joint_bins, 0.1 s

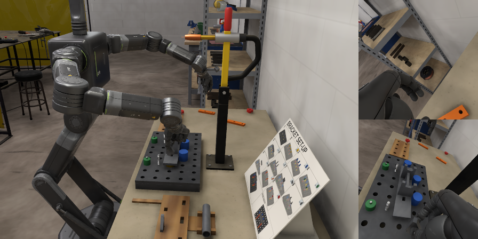R joints 81 69 -95 87 127 -65 -60, 416 -333 134, -20 8 -98, 36 93 0, 0, tips 15 38 124, 16 57 125, 7 45 63, -10 43 56, -22 42 51. L joints 88 48 -110 69 57 -72 101, 573 469 103, 0 2 -100, -38 -92 -2, 36, tips 15 -21 124, 24 -72 126, 6 -72 125, -10 -40 66, -21 -39 60. Torso joints 376. Base. Camera 519 -1345 670, -6 92 -39, 100 7 0

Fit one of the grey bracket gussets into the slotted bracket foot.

130 118 130 125 127 116 118 1 128 128 128 128 128 128 128 128 128 128 128 128 128 128 128 128 128 128 128 128 128 128 95 128 128 128 128 128 128 128 128 128 128 128 128 128 128 128 128 128 128 128
